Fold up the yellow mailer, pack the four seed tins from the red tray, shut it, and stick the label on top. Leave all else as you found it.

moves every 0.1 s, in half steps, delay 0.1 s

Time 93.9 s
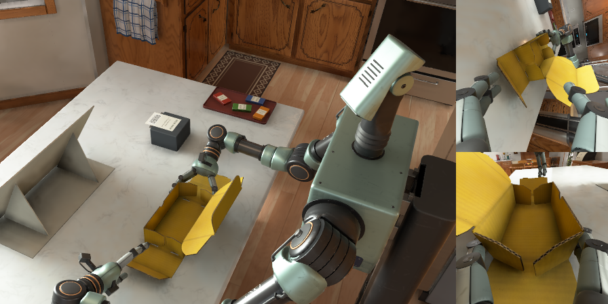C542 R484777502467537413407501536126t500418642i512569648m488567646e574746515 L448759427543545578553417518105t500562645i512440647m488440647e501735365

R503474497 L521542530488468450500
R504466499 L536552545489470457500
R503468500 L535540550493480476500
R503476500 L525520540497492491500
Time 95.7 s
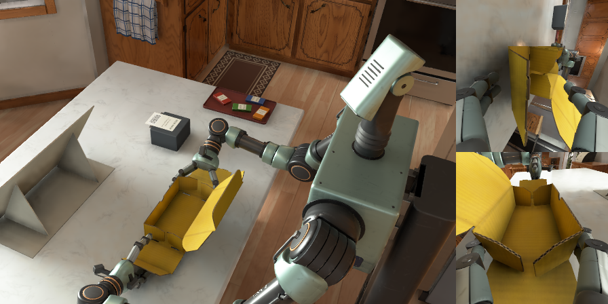C542 R485770502467537413407500536126t500418642i512568648m488567646e575747515 L455770439539538584515407534105t500562645i512440647m488440647e509743369

R503490500 L524498533
R503498500 L520498534
R503510500t500523508i500480504m500474503 L517498526
R500522500 L511494514
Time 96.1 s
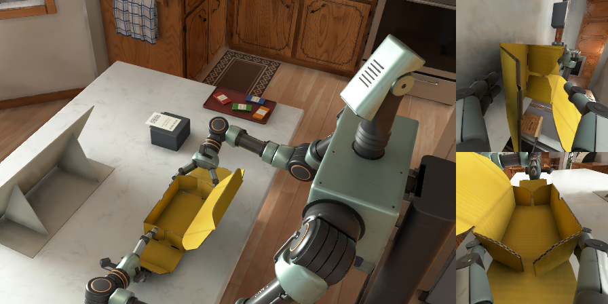C542 R485769502467537413407500536126t500418642i512568648m488567646e575747515 L459770445539538584515407534105t500562645i512440647m488440647e512745372

R500530500 L507488507
R500532500 L506480506
R503528500 L507474507
R503518500 L508470511
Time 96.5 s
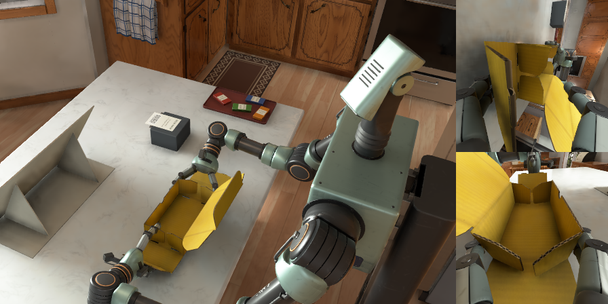C542 R484775502467537413407500536126t500418641i512567648m488566646e574746515 L460768447539538584515407534105t500562645i512439646m488439646e513746373

R503508500 L511468517
R503506500 L511472520i500503500
L507482513i500503501m500503501
Li500504501
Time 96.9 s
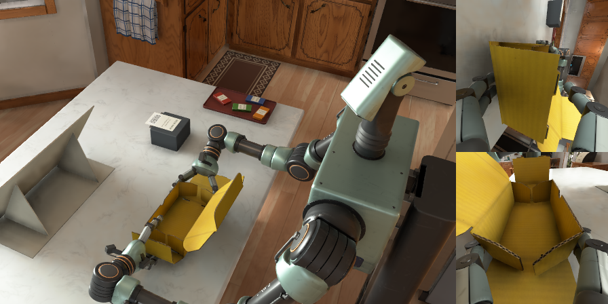C542 R484777502467536413407500536126t500417641i512567648m488566647e573746515 L462762450539538584516407534107t500562645i512437646m488437646e514746374

L501496501m500504501
Li500505501
L503496503m500504501
L506488509i500505501m500504501
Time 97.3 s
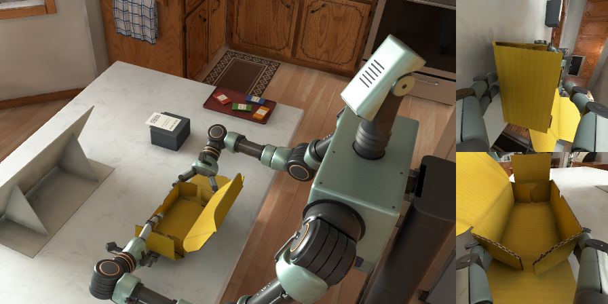C542 R484777502467537413407500536126t500417641i512567648m488566647e573746515 L462761450539538584515407534107t500562645i512438646m488438647e514746374

L508482517500498500500m500504500
L511484523m500504500
L513492524i500505501m500504500
R503504500 L510498521
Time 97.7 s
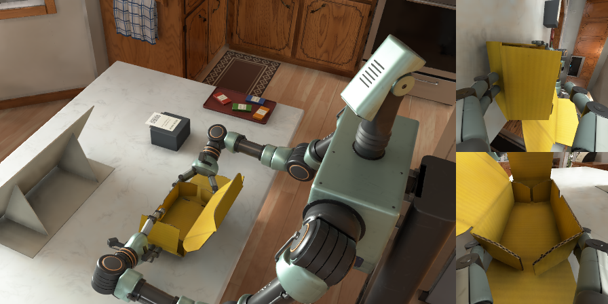C542 R484777502467537413407500536126t500417641i512567648m488566647e573746515 L463759454538538585515407535105t500562645i512439647m488440646e515747377

L510504518
hold
L504500504
Li500503500m500502501
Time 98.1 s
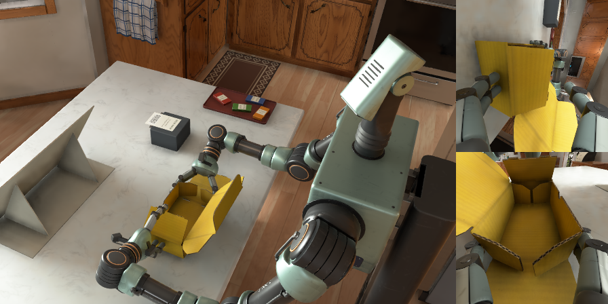C542 R484777502467537413407500536126t500417641i512567648m488566647e573746515 L464760457538538584515407535105t500562645i512440647m488441646e516747379

hold
Rt500517507i500487504m500481503 L503498500t500496500i500505500m500506500
Rt500506503i500496502m500494502 L504504501499500501500t500487500i500512500m500512500
Rt500499500i500501500m500501500 L504508501497502503500i500512500
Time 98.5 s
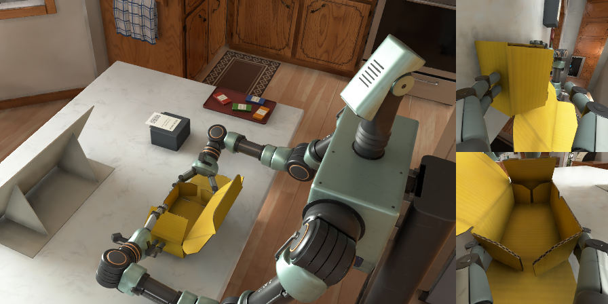C542 R484777502467537413407500536126t500417641i512567648m488566647e573746515 L464760457538538584515407535103t500561645i512441647m488441647e516747379

Rt500498499i500501500m500502500 L504510501494502503500t500490500i500512500m500512500
Rm500502500 L503510503493500504500t500495500i500512500m500512500
L503510503493500504500t500496500i500512500m500511500
L503512500491500503500t500495500i500505500m500505500
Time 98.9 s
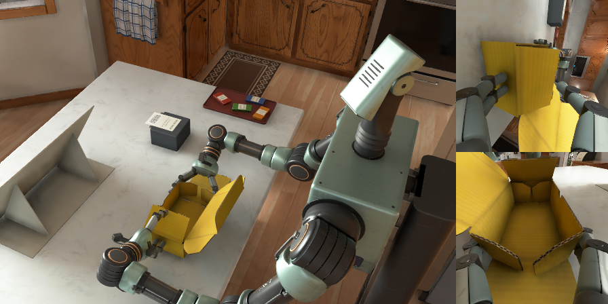C542 R484778503467537413407500536126t500413639i512571647m488569646e573746515 L465762457538542583518409538079t500549645i512453646m488453646e516747380

L503512500491500503500t500493500i500505500m500505500
Rt500503502i500497502 L503512500493500504500t500502500i500501500m500501500
L501512499493500504500t500498500i500506500m500506500
Rt500504502i500496502 L501512499491500503500t500498500i500507500m500507500
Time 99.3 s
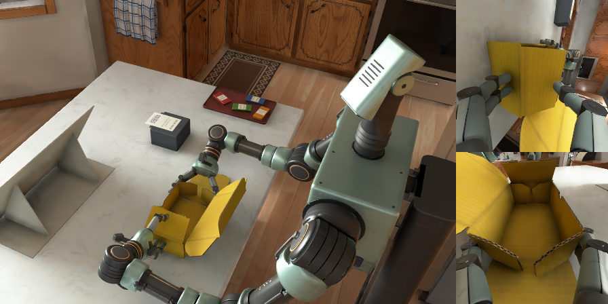C542 R484778503467537413407500536126t500412639i512572647m488570646e574746515 L465765457536548580520412543067t500544645i512459646m488459646e517748381

Ri500495502 L501508499494500503500t500495500i500507500
Rt500505503i500494503 Lt500495500i500506500m500506500
Ri500493503
Rt500505503i500492503
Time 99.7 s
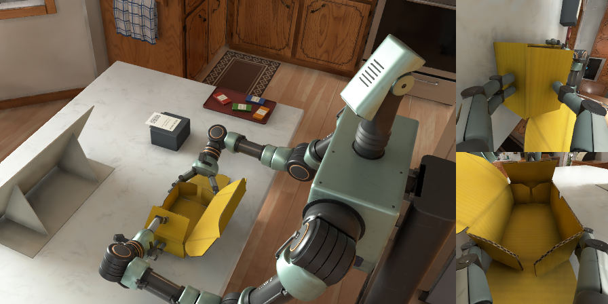C542 R484778503467537413407500536126t500413639i512573647m488570646e574746515 L464767457535552578522414547059t500542645i512465646m488465646e517748382

Ri500491503
Rt500506503i500490503 Li500495500m500495500
Lm500494500
Ri500491503 Li500494500m500493500
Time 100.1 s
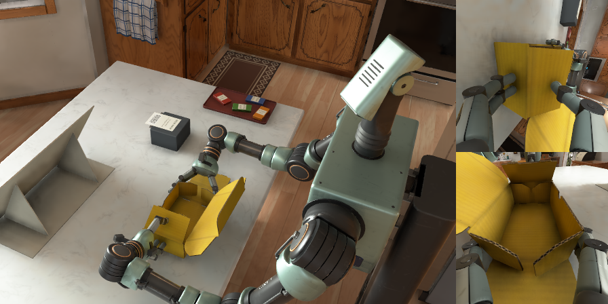C542 R484778503466537413407500536126t500414640i512572648m488570646e574746515 L464767457535552578522414547057t500540645i512465647m488466647e517748382

L503498500i500497500m500497500
Ri500492503 Li500499500m500499500
Lm500501500
Lt500499500
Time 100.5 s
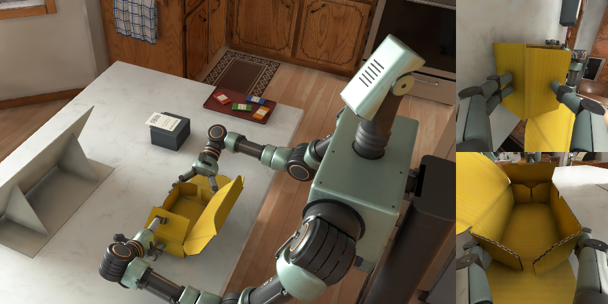C542 R484778503467537413407501536126t500415640i512570648m488570646e573746515 L465767457535552578522414547061t500539645i512461646m488460647e517748382

L507506504487500504500t500495500m500505500
L511518511469498514500
L513524516456498521500t500495500m500499500
Ri500491502 L511526511452500522500t500495500m500498500
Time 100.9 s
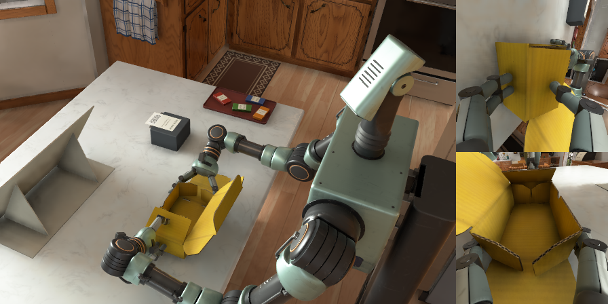C542 R484778502467537413407500536126t500415640i512570648m488570646e574746515 L465769458533561573525420555058t500537645i512461646m488463646e519748385

L506526506453500521500t500495499i500505500m500504500
L503526503456500518500
Rt500503502 L504536501456498515500
Ri500492503 L506544503457498514500t500493501
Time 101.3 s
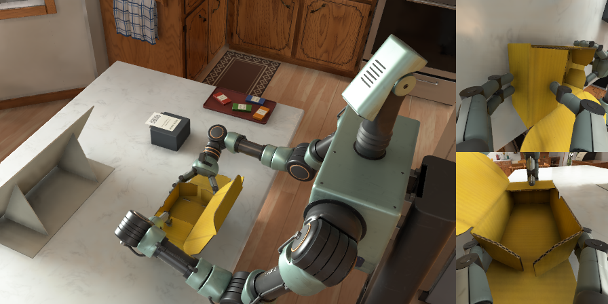C542 R485777502467537413407500536126t500416640i512570648m488570646e573746515 L466771459521583551535445575056t500538644i512463647m488465646e522748398

L504536507467500510500t500493501m500502500
L501508499482500507500t500494500i500503499m500503499
L500500492t500494500i500503500m500504500
Ri500495502 L500500489497500503500i500504500m500504500
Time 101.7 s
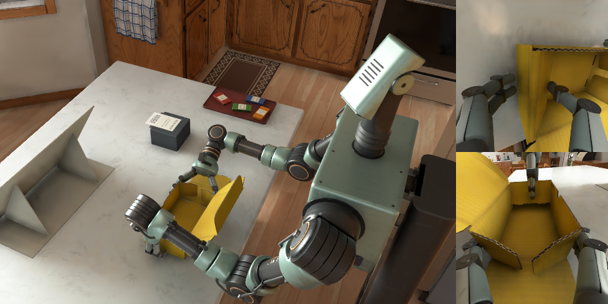C542 R484778503467537413407501536126t500413639i512568649m488570646e573746515 L466778459515593532538464585048t500532645i512466646m488468646e526747408

Rt500506502 L499502490t500494499i500503500m500503500
Lt500493499i500504500m500504500
Rt500505502 L499500496t500492498i500504499m500504499
Ri500494502 L500498494t500491498i500505499m500505499
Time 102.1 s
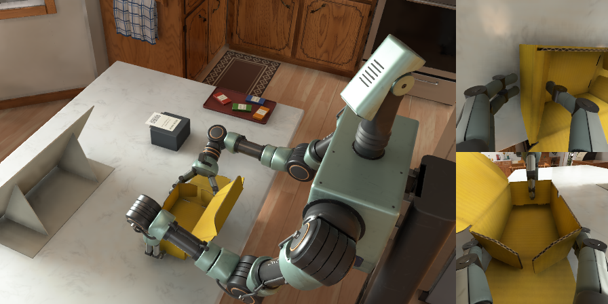C542 R484778502467537413407501536126t500415640i512569649m488570646e573746515 L466778458514594531538466586041t500529645i512470646m488473646e527747407

Ri500495502 L500498494t500491498i500505499m500505499
Lt500491498i500505499m500505499
Rt500504502 Lt500491498i500505499m500506499
Rt500505503 Lt500491498i500505500m500507499
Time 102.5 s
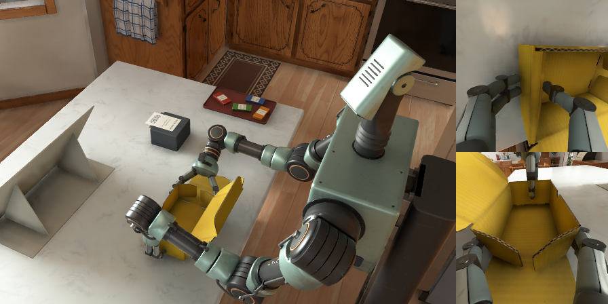C542 R484778502467537413407500536126t500416640i512569649m488570646e573746515 L466778457514594531538466586032t500524644i512475645m488476645e527747407

Ri500496501 Lt500490498i500506500m500508499
Rt500506504 Lt500490497i500507499m500509498
Rt500507504 Lt500490497i500508498m500510498
L500498500t500490497i500509498m500511497
